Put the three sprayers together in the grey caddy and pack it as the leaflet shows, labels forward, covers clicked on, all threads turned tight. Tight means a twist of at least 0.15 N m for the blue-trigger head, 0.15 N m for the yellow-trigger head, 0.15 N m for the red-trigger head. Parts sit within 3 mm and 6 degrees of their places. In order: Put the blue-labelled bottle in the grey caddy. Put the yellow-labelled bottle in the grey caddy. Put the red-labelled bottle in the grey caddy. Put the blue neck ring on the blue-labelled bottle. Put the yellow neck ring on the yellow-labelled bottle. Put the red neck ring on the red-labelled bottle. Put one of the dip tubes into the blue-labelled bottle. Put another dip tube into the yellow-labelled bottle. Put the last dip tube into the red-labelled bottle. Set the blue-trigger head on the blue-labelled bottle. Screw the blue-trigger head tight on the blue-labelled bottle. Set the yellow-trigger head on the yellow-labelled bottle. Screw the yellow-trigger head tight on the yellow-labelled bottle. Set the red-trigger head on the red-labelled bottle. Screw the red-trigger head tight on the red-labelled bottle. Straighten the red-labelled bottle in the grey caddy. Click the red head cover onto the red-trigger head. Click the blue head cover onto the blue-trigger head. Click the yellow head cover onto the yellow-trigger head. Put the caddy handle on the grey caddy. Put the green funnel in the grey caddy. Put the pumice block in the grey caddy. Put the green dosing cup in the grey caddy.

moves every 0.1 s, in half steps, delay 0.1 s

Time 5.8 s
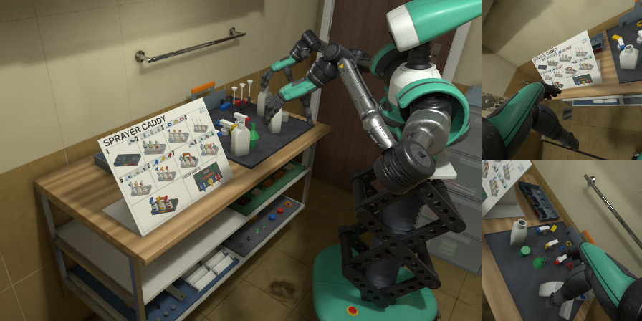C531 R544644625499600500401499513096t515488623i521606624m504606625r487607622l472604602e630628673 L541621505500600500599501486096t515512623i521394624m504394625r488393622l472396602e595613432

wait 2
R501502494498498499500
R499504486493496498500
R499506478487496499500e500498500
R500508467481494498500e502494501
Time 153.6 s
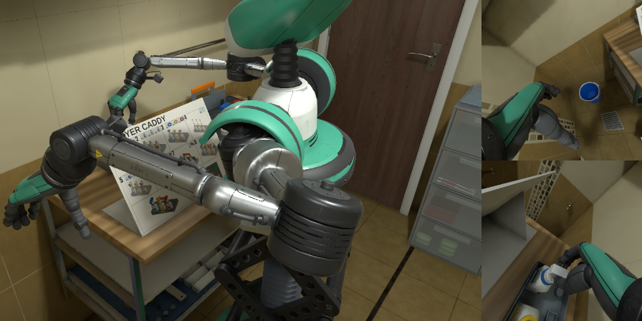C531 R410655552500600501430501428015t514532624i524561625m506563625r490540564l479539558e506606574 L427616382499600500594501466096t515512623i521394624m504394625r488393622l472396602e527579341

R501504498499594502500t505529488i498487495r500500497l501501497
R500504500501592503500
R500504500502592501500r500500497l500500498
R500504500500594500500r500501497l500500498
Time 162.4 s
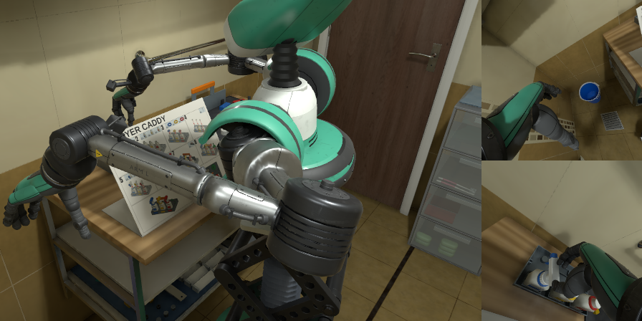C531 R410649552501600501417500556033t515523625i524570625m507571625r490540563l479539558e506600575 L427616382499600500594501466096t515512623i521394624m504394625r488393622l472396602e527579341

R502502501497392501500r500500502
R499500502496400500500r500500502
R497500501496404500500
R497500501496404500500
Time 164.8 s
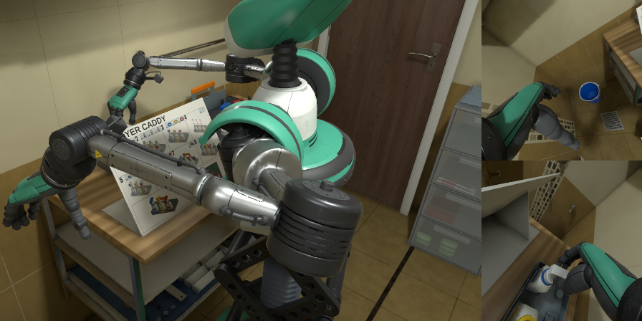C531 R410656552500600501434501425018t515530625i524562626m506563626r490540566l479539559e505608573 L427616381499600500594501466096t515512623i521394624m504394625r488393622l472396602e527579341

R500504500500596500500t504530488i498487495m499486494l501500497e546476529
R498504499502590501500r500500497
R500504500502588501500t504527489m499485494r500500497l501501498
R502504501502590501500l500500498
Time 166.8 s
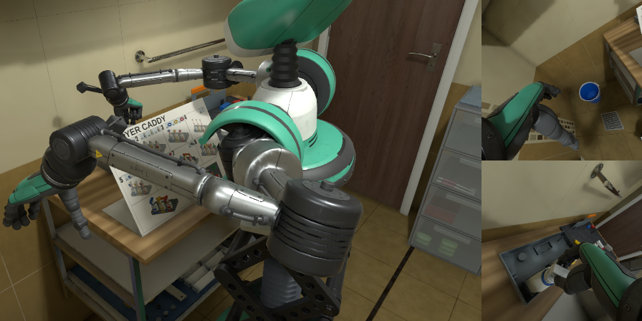C531 R410656552500600500516500599015t514533624i524561625m506563625r490543556l478542551e487606555 L427616381499600500594501466096t515512623i521394624m504394625r488393622l472396602e527579341

R501492503500482500500m499501500r500499500
R500486500500480500500t499499500i500501500m500502500
R500474500500476500500t500499500i500502500m500502500
R500462500500472500500t500497500i500504500m500504500
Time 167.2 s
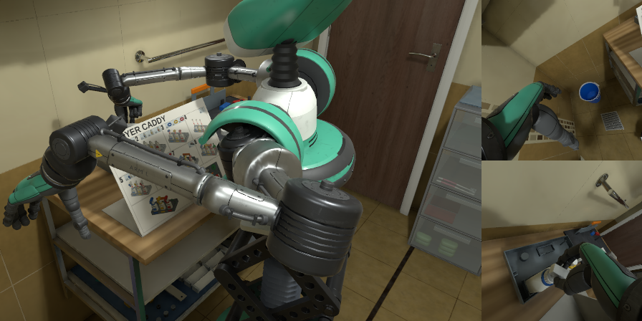C531 R410654552500600500502500600019t514530625i524563625m506565626r490542556l478542551e489606558 L427616382499600500594501465096t515512623i521394624m504394625r488393622l472396602e527579341

R500468500500460500500t500492500i500508500m500506500r500500503l500499501e526476532
R500486500498444499500t501493500i500505500m501504500r500499504l501498505
R500498500498422499500t501496500r500499507l500499504
R502502501498400499500l500499503
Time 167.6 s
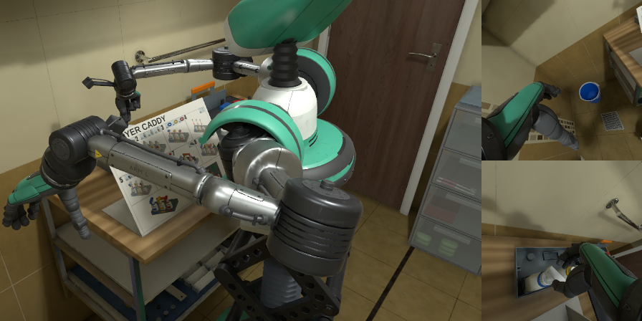C531 R410649552500600500469500595032t515523625i524570625m506571626r490541560l479540554e494602564 L427616381499600500594501466096t515512623i521394624m504394625r488393622l472396602e527578341

R502500501497388501500r500499504l500500502e580498562
R502500501497386501500r500500502
R500498500497388501500r500500502l500500502
R500500500496392500500
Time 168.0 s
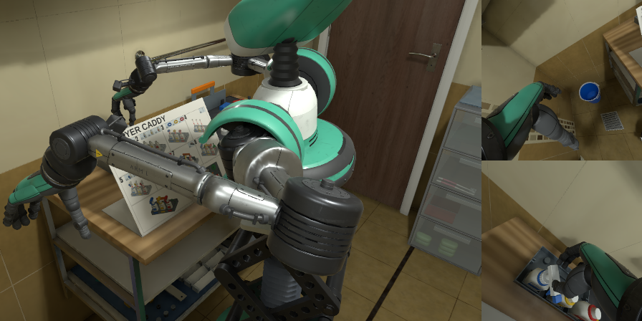C531 R410650552501600501410500544032t515523625i524570625m506571626r490540565l478540557e509602576 L427616382499600500594501466096t515512623i521394624m504394625r488393622l472396602e527578341

R500500500496396500500l500500502e530502516
R500500500496400503500
R499498502496402503500
R499496502496402500500l501499501
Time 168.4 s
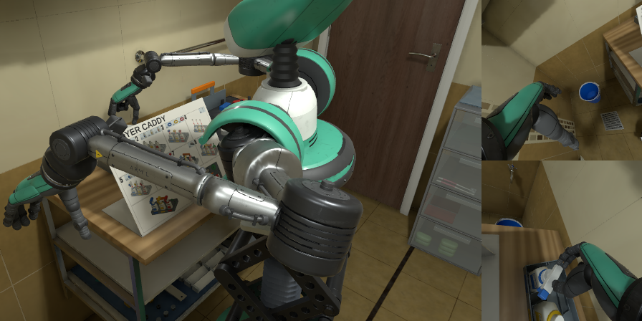C531 R411650552500600501404501472032t515523625i524570625m506571626r490540566l478540559e516603580 L427616382499600500594501465096t515512623i521394624m504394625r488393622l472396602e527579341

R498498499496400500500
R498500499496398500500
R498500499497396501500
R498498499497404501500
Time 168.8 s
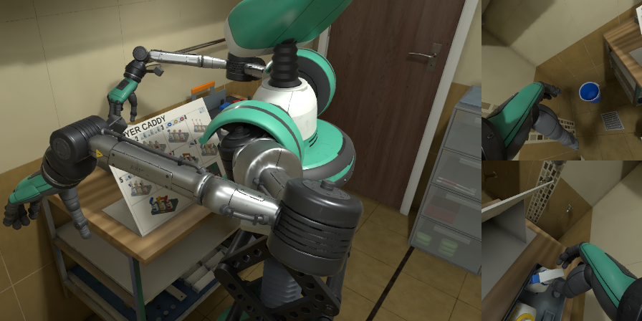C531 R410649552500600500447500415032t515523625i524570625m506571626r490540566l479539560e506607574 L427616382499600500594501466096t515512623i521394624m504394625r488393622l472396602e527579341

R499498497500418500500
R501498498501446498500
R503498499501476498500
hold
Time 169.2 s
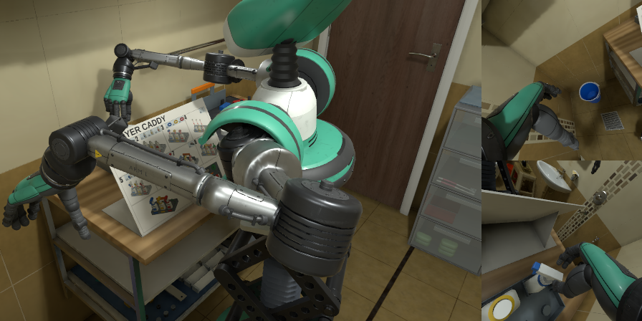C531 R410649552500600499494499400032t515523625i524570625m506571626r490540566l479539560e489604557 L427616381499600500594501466096t515512623i521394624m504394625r488393622l472396602e527579341

hold
hold
hold
R498516499500490500500t500504500i499496500m500495500
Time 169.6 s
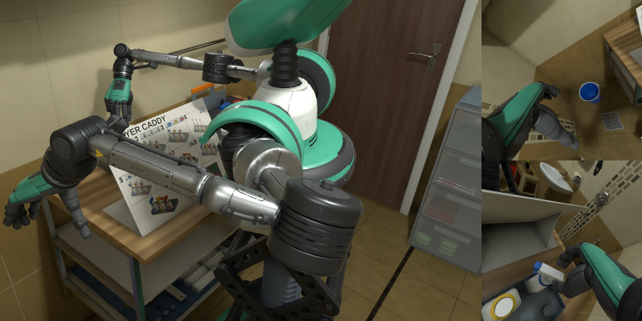C531 R410649552500600500494500400032t515523625i524570625m506571626r490540566l479539560e488603556 L427616382499600500594501466096t515512623i521394624m504394625r488393622l472396602e527579341

R498530499500482500500t500506500i499495500m500494500
R501532498500486500500t500506500i500495500m500494499
R501522498t500505500i500495500m500494499
R502514501t500505500i500495500m500494500
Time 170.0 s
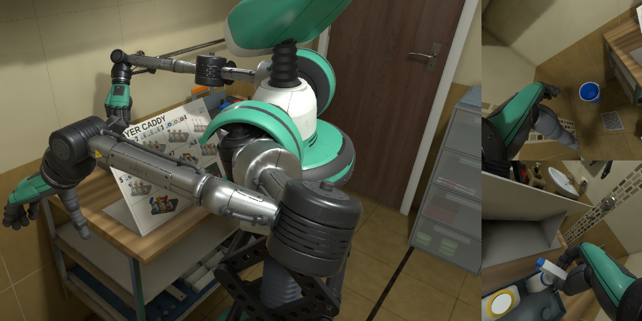C531 R410655552500600500503500400021t515529625i524565625m506564625r490540566l479539560e483603548 L427616381499600500594501465096t515512623i521394624m504394625r488393622l472396602e527579341

Rt500505500i500495500m500495500
R501504503t500502500i500499500m500499500
R499510502t501515495i499494498m499494497r500500499l500500499
R499510502501512498500t503528488i498487495m499488493r500500497l500500497
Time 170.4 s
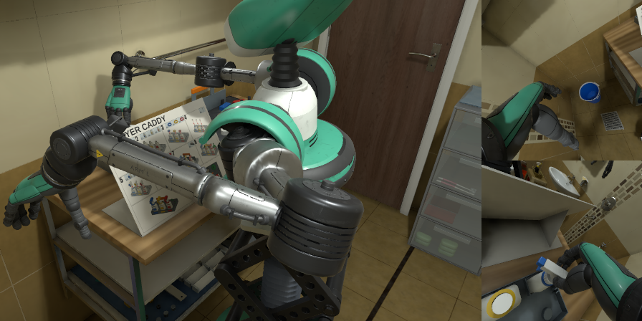C531 R410656552500600500503500400017t515530625i524562626m507562626r490540566l479539560e482604547 L427616381499600500594501466096t515512623i521394624m504394625r488393622l472396602e527579341

R499506502501524498500t504536483i497482493m499483491l501500497
R503506504500530500500r500500497e555520576
R502504501500530500500m499483492r500500497l501501497
R502506501500534500500
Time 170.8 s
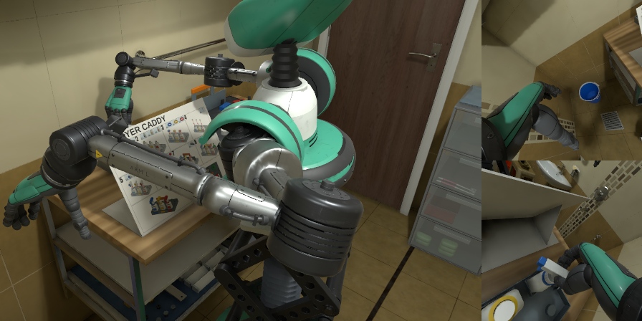C531 R410656552500600500487500401014t515532624i524561625m507561625r490540562l479539557e489607557 L427616382499600500594501466096t515512623i521394624m504394625r488393622l472396602e527579341

R500506500502548501500t505535484r500500497l500500498
R502506501500560500500r499500497l500500498
R502506501498544499500
hold
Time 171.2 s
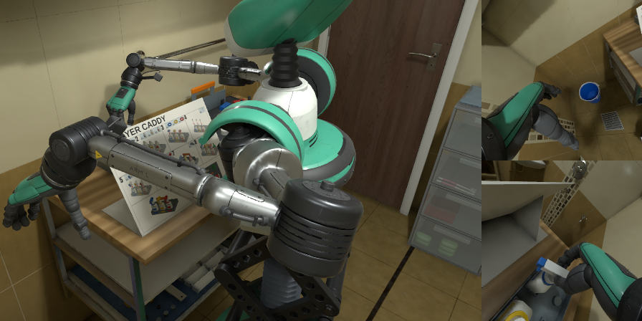C531 R410656552500600500455500411014t514532624i524561625m508561625r490540559l479540553e500609568 L427616381499600500594501465096t515512623i521394624m504394625r488393622l472396602e527579341

R500506500500504500500t506535483m497482492r500501498l500501498
hold
hold
R501506503500516500500
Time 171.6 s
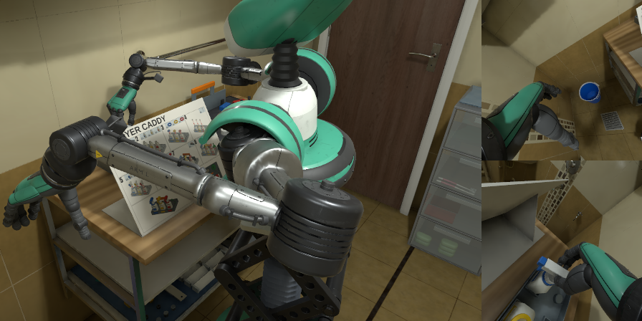C531 R410656552500600500452500413014t514532624i523561625m504561625r490541557l479541551e502610570 L427616381499600500594501465096t515512623i521394624m504394625r488393622l472396602e527579341

R501506503500530500500m501484492r500502499l500501499e531496523
R501506503500536500500
R502506501500534500500
R502502501501522498500
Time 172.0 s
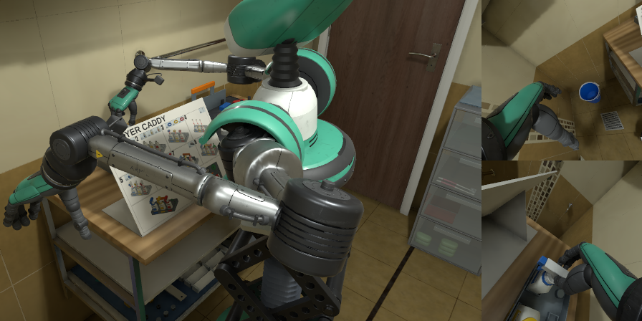C531 R410656552500600500436499424014t515532624i523561625m505561625r490543556l478542551e506609573 L427616381499600500594501465096t515512623i521394624m504394625r488393622l472396602e527579341

R502498501501514498500
R499498502500524500500
R500498500500538500500
R502500501500530500500
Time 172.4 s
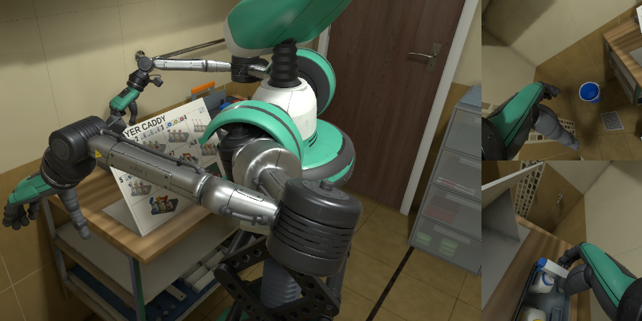C531 R410656552500600500424500435014t513532624i523560625m505562625r490543556l478542550e510608576 L427616382499600500594501466096t515512623i521394624m504394625r488393622l472396602e527579341

R500500500m500481491
hold
hold
R499500502502510501500
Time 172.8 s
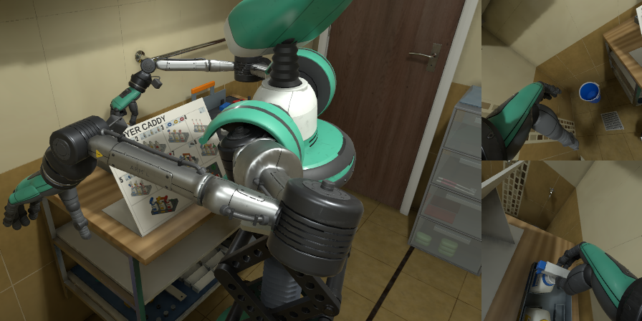C531 R410656552500600499418500442014t511532624i523559625m505563625r490543556l478542550e512608577 L427616381499600500594501466096t515512623i521394624m504394625r488393622l472396602e527579341

R501498503502518501500t511535484
hold
R499498502500506500500
hold
